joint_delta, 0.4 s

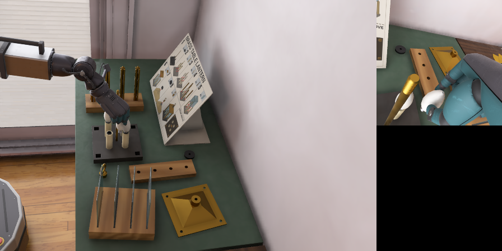R joints 21 87 109 -16 -52 40, 705 -270 974, 13 9 -99, 61 -79 1, 6, tips 15 29 121, 16 67 123, 7 33 70, -8 29 64, -17 31 56. Torso joints 697. Base. Camera 410 -1237 1906, 38 64 -67, 91 -39 15

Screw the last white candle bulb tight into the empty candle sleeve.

R473481464478508538494t501511497i501490498m500500501r500500499l501500501 B500500500
